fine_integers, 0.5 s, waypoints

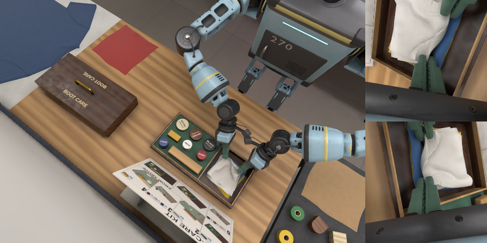R 562 7 44, 49 43 -76, 85 -1 53, 2. L 578 90 45, 51 -22 -83, -85 1 -53, 3. Base. Camera 922 -34 969, -37 -19 -91, -56 82 6
56228,702,4403,19078,21441,10460,177,57838,9045,4531,-19013,20493,-7793,333,0,0,0

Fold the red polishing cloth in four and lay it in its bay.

56083,665,4596,19062,21446,10470,1777,57730,9057,4733,-19008,20494,-7790,1733,0,-7,0
